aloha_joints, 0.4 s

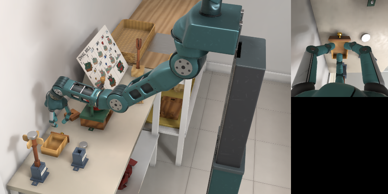R joints 8 40 54 -18 -58 -151, 647 -103 114, 0 1 -100, -85 53 0, 29, tips 0 -23 152, 20 11 153, -20 11 153. Torso joints 764. Base. Camera -33 1108 1229, 18 -79 -58, -97 -25 4
[0.131, 0.706, 0.936, -0.315, -1.014, -2.631, 0.20, 0.000, -0.023, 0.152, 0.020, 0.011, 0.153, -0.020, 0.011, 0.153, 0.764, 0.000, 0.000, 0.000]

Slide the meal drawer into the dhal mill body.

[0.131, 0.705, 0.935, -0.315, -1.011, -2.630, 0.20, 0.000, -0.023, 0.152, 0.020, 0.012, 0.153, -0.020, 0.011, 0.153, 0.723, 0.000, 0.000, 0.000]
